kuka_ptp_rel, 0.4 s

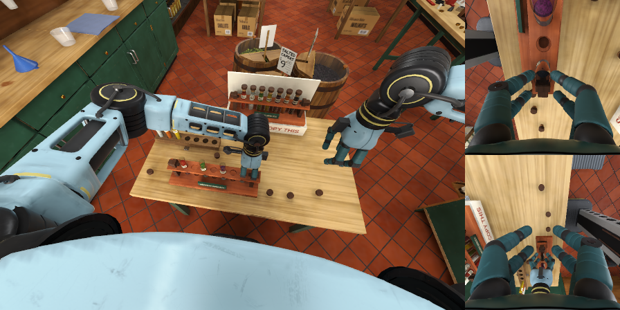R joints 118 63 -112 126 -78 85 61, 384 -222 311, 0 0 -100, -100 2 0, 30, tips 19 -23 131, 19 23 131, -19 23 131, -19 -23 131. L joints 79 15 -103 96 -101 76 84, 391 -8 130, -3 0 -100, 100 0 -3, 22, tips 19 19 132, 19 -19 132, -19 -26 131, -19 26 131. Torso joints 803. Base. Head 9 59. Camera 120 9 687, 50 8 -86, 16 -99 0

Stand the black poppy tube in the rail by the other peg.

R: PTP_REL {A1 0.00, A2 -0.07, A3 0.01, A4 -0.01, A5 0.02, A6 0.00, A7 0.06}
R: GRIP(29.6)
L: PTP_REL {A1 3.60, A2 4.16, A3 2.71, A4 4.09, A5 3.30, A6 3.19, A7 -1.26}
L: GRIP(35.3)
L: SET_thumb({thumb_x 0.0, thumb_y 7.0, thumb_z -0.7})
L: SET_index({index_x 0.0, index_y -9.0, index_z -0.8})
L: SET_middle({middle_x 0.0, middle_y 1.4, middle_z 0.0})
L: SET_ring({ring_x 0.0, ring_y -1.4, ring_z 0.0})
